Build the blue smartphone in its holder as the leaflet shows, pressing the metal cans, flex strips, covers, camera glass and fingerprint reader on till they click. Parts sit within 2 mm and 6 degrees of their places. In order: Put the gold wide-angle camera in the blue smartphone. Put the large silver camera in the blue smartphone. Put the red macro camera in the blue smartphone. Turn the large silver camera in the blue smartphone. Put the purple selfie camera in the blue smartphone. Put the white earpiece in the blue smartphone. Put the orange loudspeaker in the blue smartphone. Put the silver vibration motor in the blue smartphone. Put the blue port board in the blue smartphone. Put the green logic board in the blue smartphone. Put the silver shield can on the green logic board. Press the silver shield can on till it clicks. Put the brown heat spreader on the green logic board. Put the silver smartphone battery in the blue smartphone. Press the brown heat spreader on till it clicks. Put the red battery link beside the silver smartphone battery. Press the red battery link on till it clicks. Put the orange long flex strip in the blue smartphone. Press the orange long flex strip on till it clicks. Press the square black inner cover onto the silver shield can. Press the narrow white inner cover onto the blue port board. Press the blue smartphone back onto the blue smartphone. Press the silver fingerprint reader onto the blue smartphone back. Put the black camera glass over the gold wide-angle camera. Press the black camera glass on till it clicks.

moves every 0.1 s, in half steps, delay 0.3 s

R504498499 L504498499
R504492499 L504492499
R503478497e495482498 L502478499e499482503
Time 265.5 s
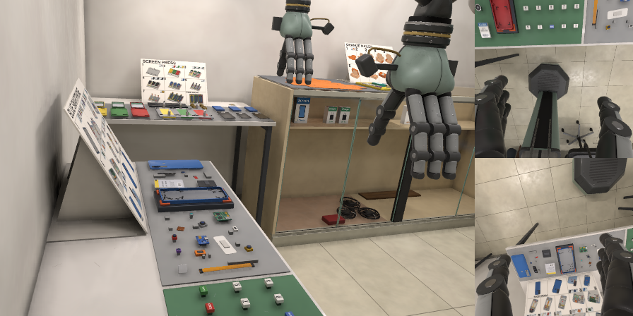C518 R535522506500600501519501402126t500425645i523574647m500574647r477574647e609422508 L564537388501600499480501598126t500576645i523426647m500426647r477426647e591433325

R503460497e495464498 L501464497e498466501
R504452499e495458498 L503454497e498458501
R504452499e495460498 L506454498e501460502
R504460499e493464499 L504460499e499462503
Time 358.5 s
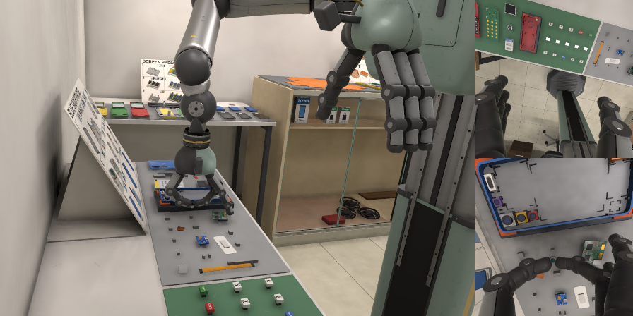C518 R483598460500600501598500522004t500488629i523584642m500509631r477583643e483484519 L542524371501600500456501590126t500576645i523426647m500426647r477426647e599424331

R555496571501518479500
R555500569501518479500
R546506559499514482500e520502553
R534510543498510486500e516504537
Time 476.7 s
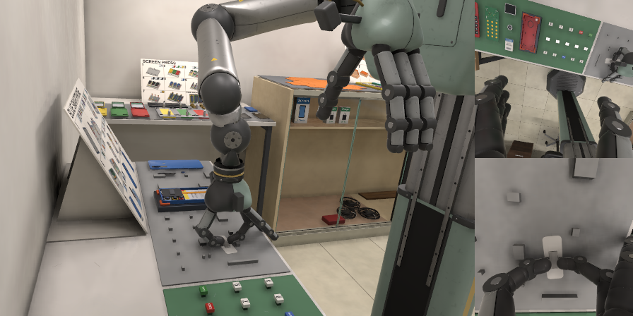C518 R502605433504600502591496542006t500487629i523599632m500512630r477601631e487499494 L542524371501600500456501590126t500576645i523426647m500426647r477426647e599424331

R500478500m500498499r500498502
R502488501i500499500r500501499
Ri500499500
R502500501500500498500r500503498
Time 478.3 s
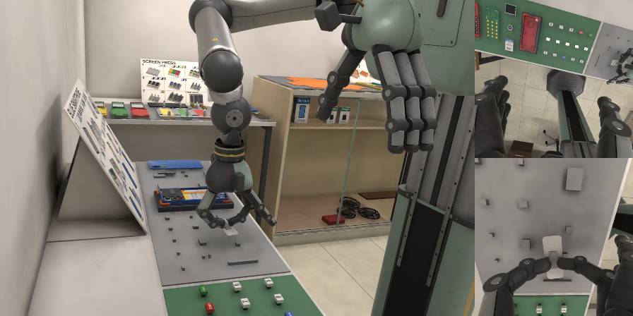C518 R502595436503600502591496541006t500488629i523590639m500511630r477595636e484494499 L542524370501600500456501590126t500576645i523426647m500426647r477426647e599424331

R491500610500508500500
R491498603500508502500
R492500597502506501500
R493500584502506500500
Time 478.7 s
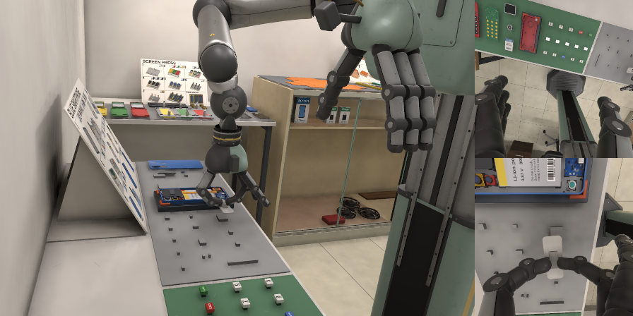C518 R500594458503600502593496536006t500488629i523590639m500511630r477595636e485491521 L542524371501600500456501590126t500576645i523426647m500426647r477426647e599424331

R494504567502506500500
R497510552
R498516533500502500500
R500516515
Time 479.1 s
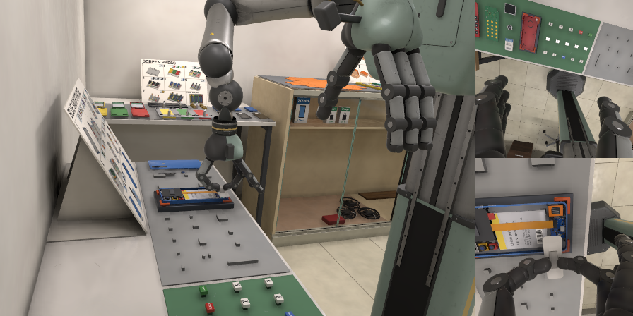C518 R498594479503600502595497531006t500488629i523590639m500511630r477595636e491488541 L542524371501600500456501590126t500576645i523426647m500426647r477426647e599424331

R502512501
hold
R502500500500500502500
hold
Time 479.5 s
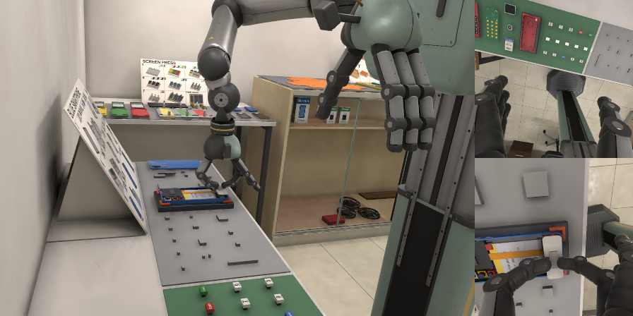C518 R497597487503600502596496529006t500488629i523590639m500511630r477595636e494488548 L542524371501600500456501590126t500576645i523426647m500426647r477426647e599424331

hold
R502502500
R501504498498500500500
R501506498
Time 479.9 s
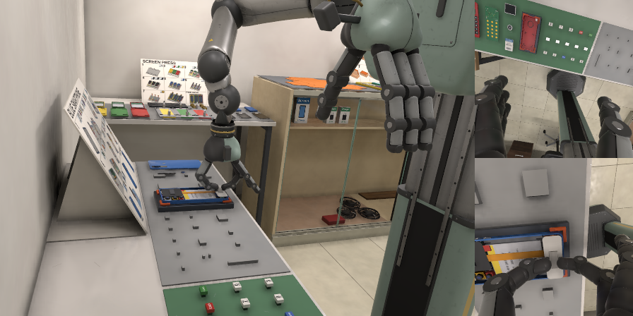C518 R497598487503600503596497529006t500488629i523590639m500511630r477595636e494489548 L542524371501600500456501590126t500576645i523426647m500426647r477426647e599424331

R502508500
R504508499
R504508499
Rt500501500i500501500m500496498r500501499
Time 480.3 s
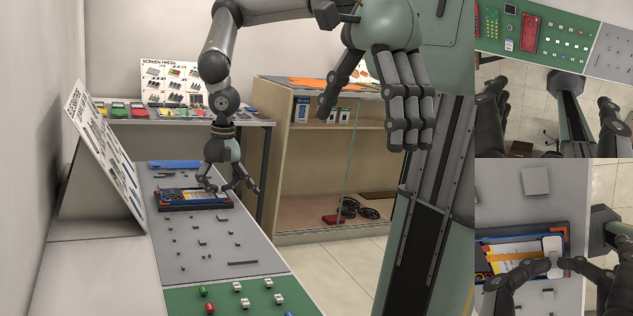C518 R497599486502600502596497529006t500488629i523590639m500512630r477595636e494489548 L542524371501600500456501590126t500576645i523426647m500426647r477426647e599424331

Ri500500501
Ri500498501m500495499r500500499
Rt500502500i500496502m500494498r500499500
Ri500499501m500495499
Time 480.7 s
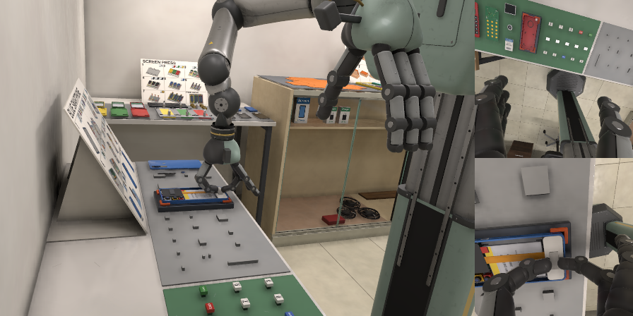C518 R497600486502600502596498529006t500488628i523590638m500512629r477594636e494489548 L542524371501600500456501590126t500576645i523426647m500426647r477426647e599424331

Rt500501500i500502499m500498500
Rt500499500i500503499m500501500r500504497
hold
hold
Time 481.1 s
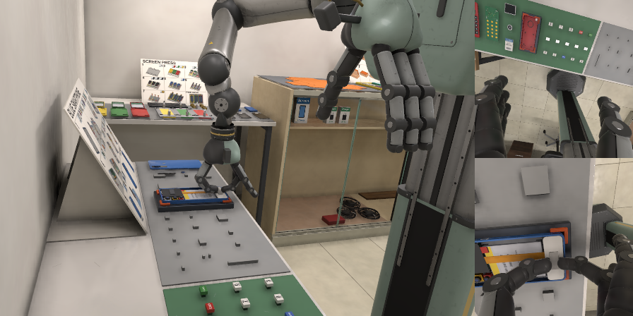C518 R497600486502600502596498529006t500488628i523589640m500512629r477589640e494489548 L542524371501600500456501590126t500576645i523426647m500426647r477426647e599424331

hold
hold
R504496499
R504488499t500499502
R504486499m500500501
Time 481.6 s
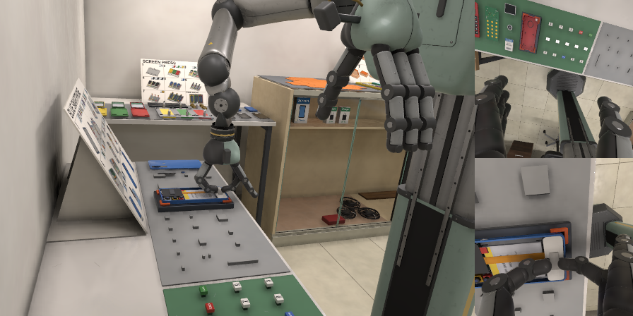C518 R497600486502600502596497529007t500488626i523591639m500513628r477589640e494490548 L542524371501600500456501590126t500576645i523426647m500426647r477426647e599424331

R502486500t500498501i500504497r500508494
R502492501m500500501r500507495
R502496501i500504497
Ri500509492r500509493
